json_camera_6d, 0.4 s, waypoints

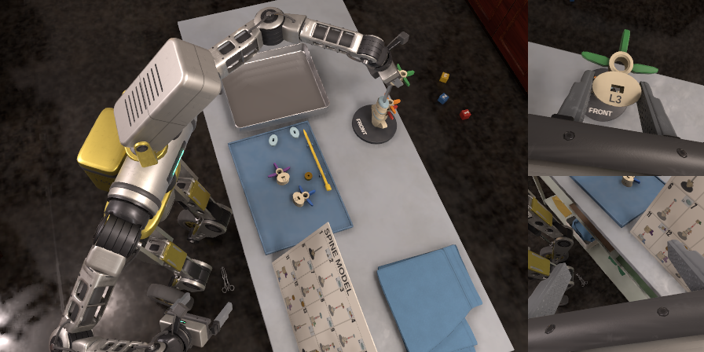R -143 317 1191, 40 -36 84, 92 10 -39, 110. L 400 -305 1462, 54 18 82, 32 86 -40, 48. Base. Camera 1477, 1 -42 -91
{"right": {"position": [-0.143, 0.317, 1.191], "rotation": [-0.055, -0.925, -0.375, 0.915, 0.103, -0.389], "gripper": 0.110}, "left": {"position": [0.400, -0.305, 1.462], "rotation": [0.781, -0.473, -0.407, 0.315, 0.862, -0.396], "gripper": 0.048}, "base": [0.000, 0.000, 0.000]}

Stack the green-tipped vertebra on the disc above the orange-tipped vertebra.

{"right": {"position": [-0.143, 0.317, 1.191], "rotation": [-0.055, -0.925, -0.375, 0.915, 0.103, -0.389], "gripper": 0.110}, "left": {"position": [0.399, -0.300, 1.473], "rotation": [0.783, -0.472, -0.405, 0.316, 0.863, -0.394], "gripper": 0.038}, "base": [0.000, 0.000, 0.000]}
